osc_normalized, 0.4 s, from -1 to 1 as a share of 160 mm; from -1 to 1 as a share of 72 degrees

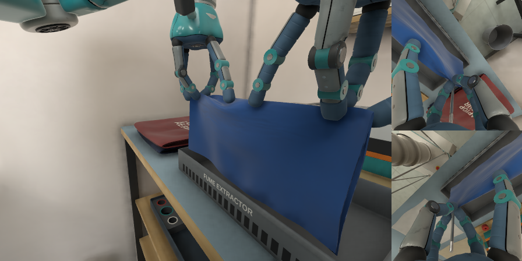R 330 61 158, 0 1 -100, 96 -27 0, 0, tips 0 -8 121, 76 0 122, 0 3 118, -22 0 123. L 394 254 156, -1 -1 -100, -96 27 1, 0, tips 0 -1 121, 76 0 122, 0 -14 121, -23 0 124. Base. Head 39 15. Camera 151 59 175, 75 61 -26, 63 -78 0

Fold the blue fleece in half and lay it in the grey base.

[0.006, -0.007, -0.063, 0.000, 0.000, 0.000, 1.00, 0.000, 0.000, 0.000, 0.000, 0.000, 0.000, 0.000, 0.000, 0.000, 0.000, 0.000, 0.000, 0.011, -0.003, -0.066, 0.000, 0.000, 0.000, 1.00, 0.000, 0.000, 0.000, 0.000, 0.000, 0.000, 0.000, 0.000, 0.000, 0.000, 0.000, 0.000, 0.000, 0.000, 0.000, 0.000, 0.000]
